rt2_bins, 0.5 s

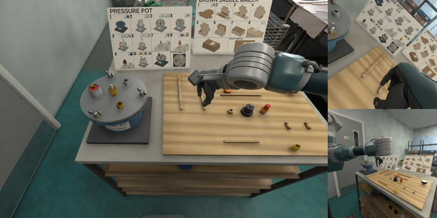R 473 -132 161, -1 1 -100, 98 20 -1, 17, tips 15 25 124, 15 70 125, 7 43 74, -10 40 66, -21 39 59. Base. Head 0 52. Camera 128 -4 540, 62 0 -79, 0 -100 0

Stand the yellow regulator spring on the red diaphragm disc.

0 104 36 108 127 127 71 209 128 128 128 128 128 128 128 128 128 128 128 128 128 128 128 128 128 128 128 128
